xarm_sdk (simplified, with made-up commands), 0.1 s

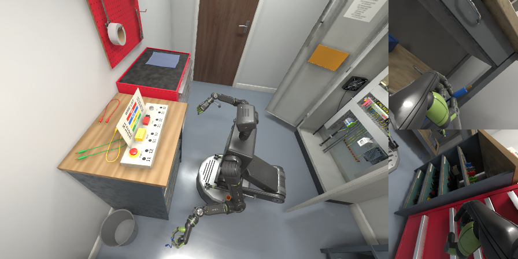R 424 -345 621, 48 10 -87, 16 97 20, 15, tips 17 26 107, 17 68 107, 6 43 74, -10 40 66, -22 39 60. L 243 657 553, 81 57 -9, 57 -82 -9, 0, tips 17 -38 105, 19 -56 107, 6 -45 63, -10 -43 56, -22 -42 51. Base. Camera 172 718 1630, 17 -63 -76, -93 -35 8
right.set_servo_cartesian([424.2, -344.8, 621.3, 167.3, 26.4, 165.2])
right.set_gripper_position(131)
right.move_thumb(17.2, 26.1, 106.6)
right.move_index(17.1, 68.5, 107.4)
right.move_middle(6.0, 43.2, 74.4)
right.move_ring(-9.7, 39.7, 65.7)
right.move_little(-21.5, 38.9, 59.7)
left.set_servo_cartesian([242.8, 657.4, 553.3, -134.2, -82.4, -10.9])
left.set_gripper_position(0)
left.move_thumb(17.1, -38.2, 105.3)
left.move_index(18.7, -56.5, 106.9)
left.move_middle(6.4, -45.0, 62.7)
left.move_ring(-10.1, -42.8, 55.8)
left.move_little(-21.8, -41.6, 50.9)
base.move(0.0, 0.0, 0.0)

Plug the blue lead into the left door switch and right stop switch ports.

right.set_servo_cartesian([424.2, -344.8, 621.4, 167.2, 26.4, 165.1])
left.set_servo_cartesian([242.8, 657.3, 553.1, -134.4, -82.4, -10.7])
left.set_gripper_position(1)
left.move_thumb(17.7, -42.9, 102.7)
left.move_index(19.5, -51.8, 104.4)
left.move_middle(6.4, -44.2, 63.3)
left.move_ring(-10.6, -42.5, 55.9)
left.move_little(-21.1, -40.8, 51.6)
base.move(0.1, 0.1, 0.0)
